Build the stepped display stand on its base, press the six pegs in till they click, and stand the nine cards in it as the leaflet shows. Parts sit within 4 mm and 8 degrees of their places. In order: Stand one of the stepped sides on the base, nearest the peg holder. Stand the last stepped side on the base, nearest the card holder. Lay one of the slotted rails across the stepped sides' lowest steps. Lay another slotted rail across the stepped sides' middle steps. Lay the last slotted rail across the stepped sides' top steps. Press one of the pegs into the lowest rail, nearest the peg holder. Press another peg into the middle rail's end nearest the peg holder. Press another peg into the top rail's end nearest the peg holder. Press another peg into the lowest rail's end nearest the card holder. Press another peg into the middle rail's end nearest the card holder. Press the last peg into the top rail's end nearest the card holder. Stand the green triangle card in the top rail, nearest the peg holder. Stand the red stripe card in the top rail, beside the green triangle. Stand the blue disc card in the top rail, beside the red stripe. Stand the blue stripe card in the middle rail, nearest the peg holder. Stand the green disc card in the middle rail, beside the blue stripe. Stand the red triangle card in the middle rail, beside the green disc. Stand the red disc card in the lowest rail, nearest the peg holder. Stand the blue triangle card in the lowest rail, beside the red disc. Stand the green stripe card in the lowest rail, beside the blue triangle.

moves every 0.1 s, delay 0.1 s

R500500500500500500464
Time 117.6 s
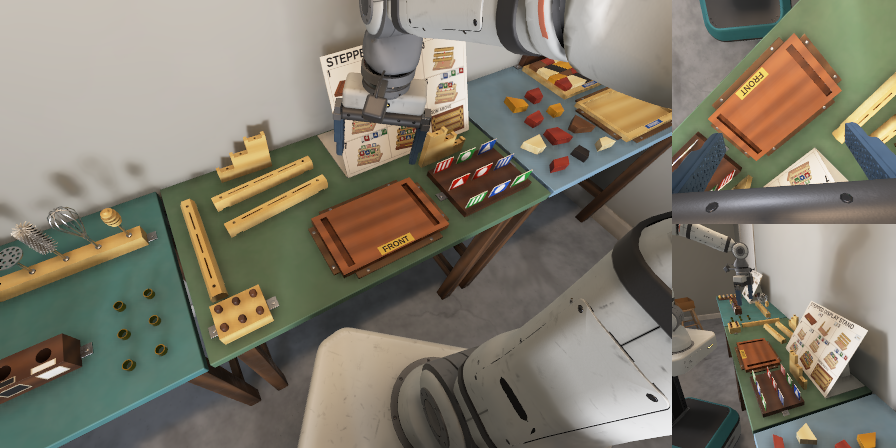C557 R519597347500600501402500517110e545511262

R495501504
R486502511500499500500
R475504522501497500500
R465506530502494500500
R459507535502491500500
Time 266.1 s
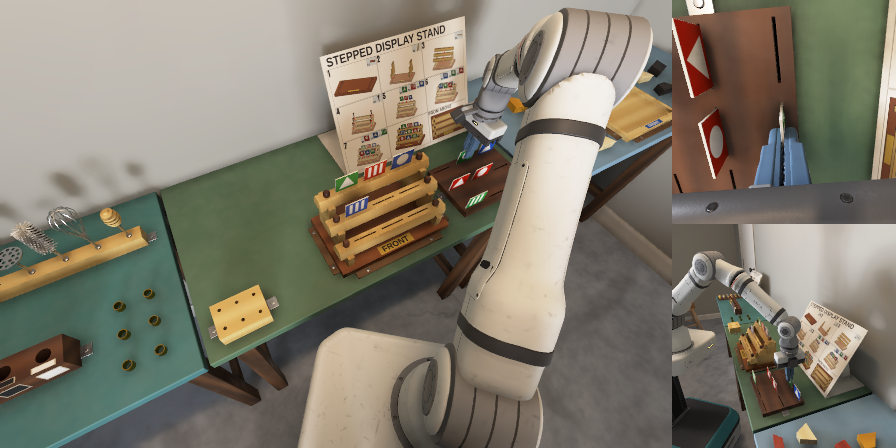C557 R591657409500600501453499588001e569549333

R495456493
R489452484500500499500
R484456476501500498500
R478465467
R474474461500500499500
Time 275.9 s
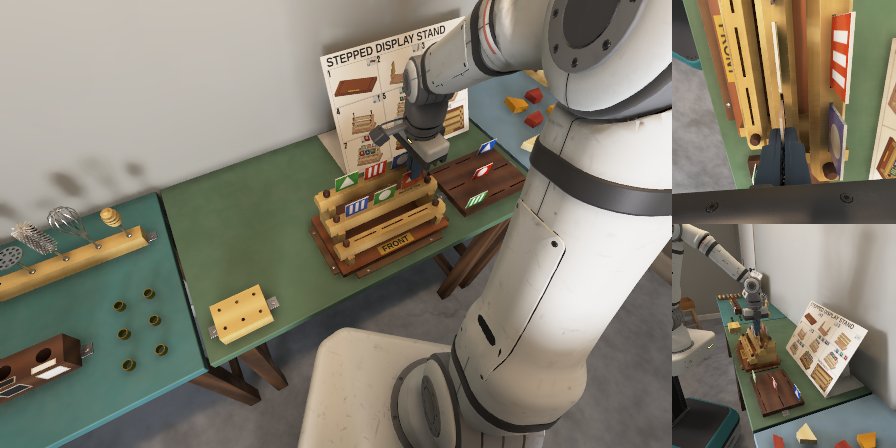C557 R544631367509599506453499588001e544516290

hold
hold
hold
R500502500
R500504499
R500505499
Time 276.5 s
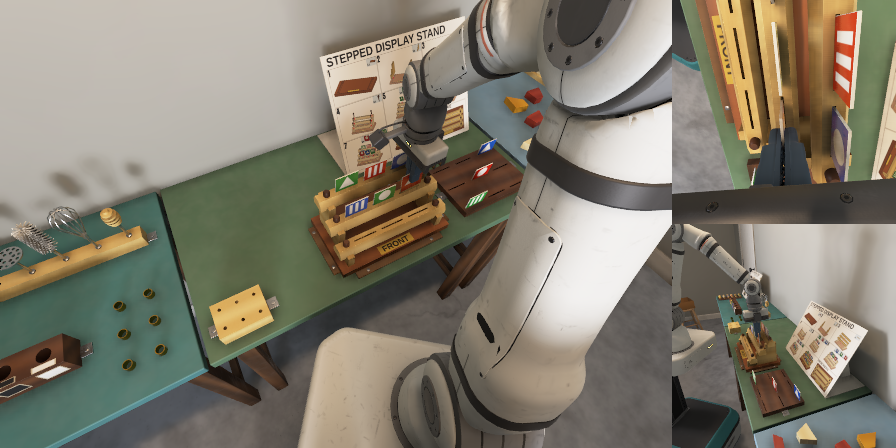C557 R544632367508600506453499588001e544517291

R500503500
R499501502
R499501502
hold
R500501499
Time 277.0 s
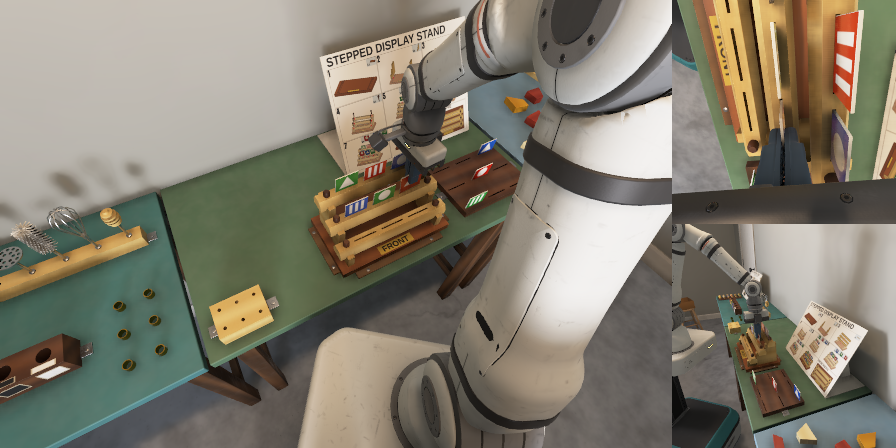C557 R544634367508600505453499588001e544517292

R500501498
R500503499499500502500
R501504500499500504500
R502506501498500504500
R501506501497500504500
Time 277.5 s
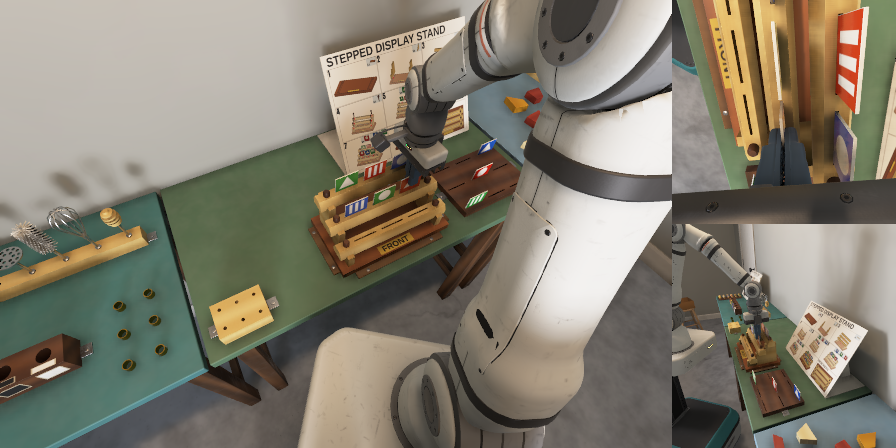C557 R544635367506600505453499588001e544517293

R501505501497500505500
R501503501498500504500
hold
hold
hold
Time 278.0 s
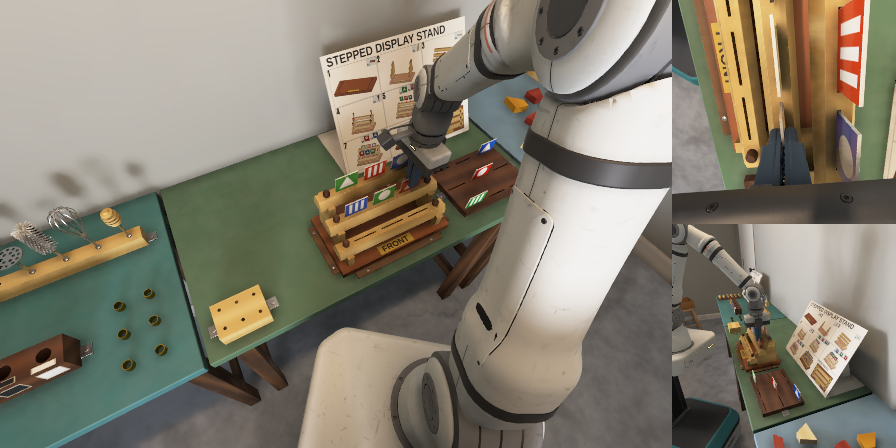C557 R544637367499600501453499588001e546519296

hold
R500500500500500500515
hold
hold
hold
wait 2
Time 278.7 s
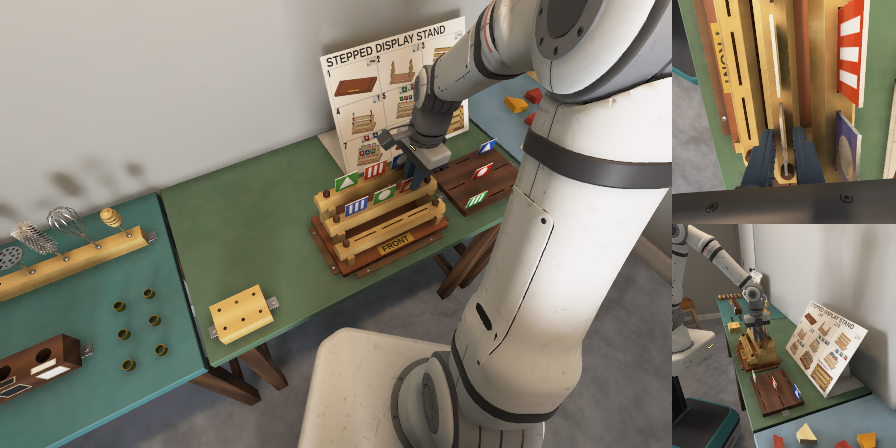C557 R544637367500600501453499588016e546519296

hold
hold
R500490500
R502480501
R514475507
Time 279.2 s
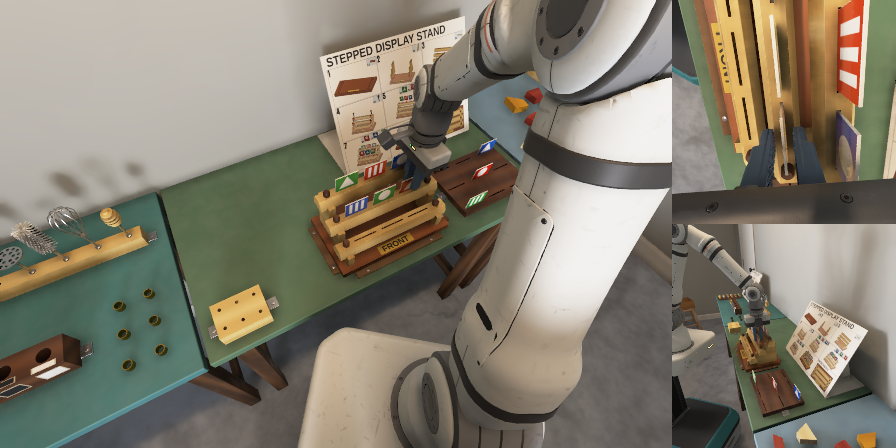C557 R544636367500600501453499588016e546518295

R529478515
R542489522
R548499524
R550505525
R550507525
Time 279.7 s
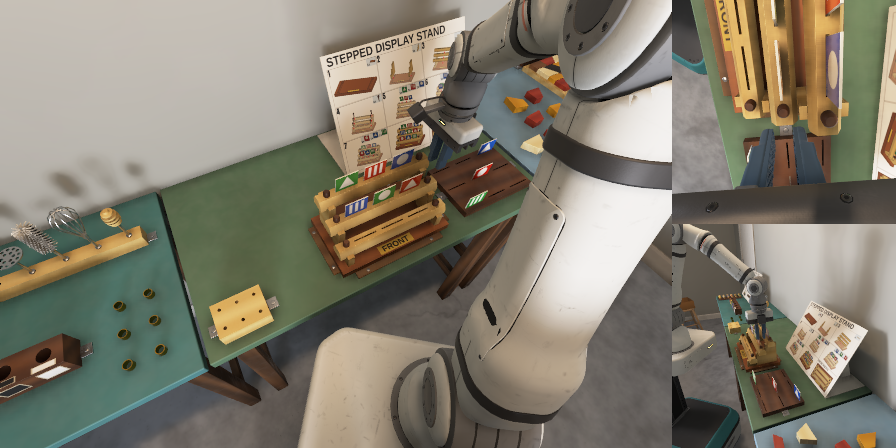C557 R560628375499600501453499588016e551519297

R550508525
R549510525
R548515525
R545522523
R539532520
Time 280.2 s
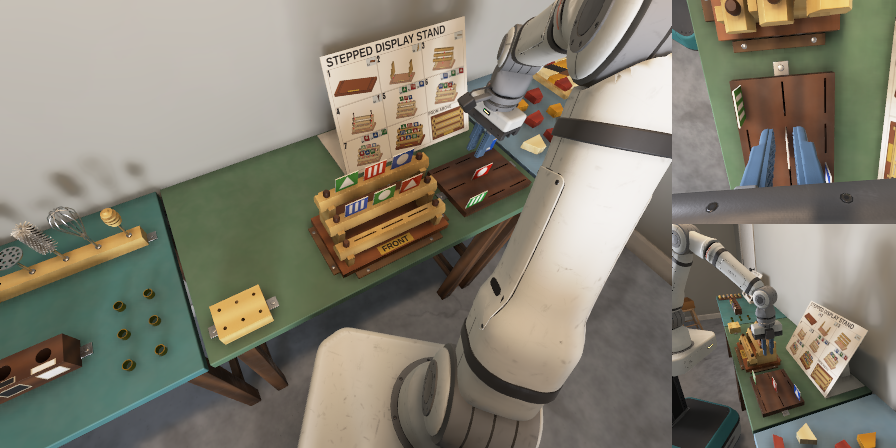C557 R582632387499600500453499588016e562528311

R531540516
R518543509
R508541504
R501532501
R500522500
